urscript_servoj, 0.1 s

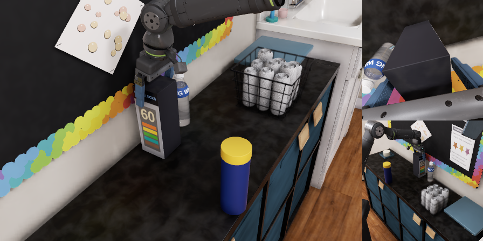R joints 42 47 60 -2 61 8, 542 -472 195, 13 -16 -98, 76 65 0, 110. Camera 642 316 664, -17 -79 -59, -97 25 -6
servoj([0.7269, 0.8129, 1.0524, -0.0317, 1.0723, 0.1474])
rq_move(1)

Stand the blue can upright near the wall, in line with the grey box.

servoj([0.7215, 0.7620, 1.0480, -0.0319, 1.1270, 0.1512])
